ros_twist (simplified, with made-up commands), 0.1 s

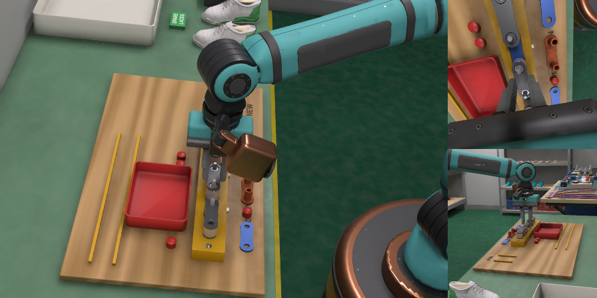R 700 0 77, 0 0 -100, -92 38 0, 21. Camera 1132 929 972, -33 -70 -63, -93 35 10

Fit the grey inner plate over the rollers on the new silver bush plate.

twist: {linear: {x: 0.000, y: 0.000, z: 0.000}, angular: {x: 0.00, y: 0.00, z: 0.00}}
gripper: {position: 0.000}
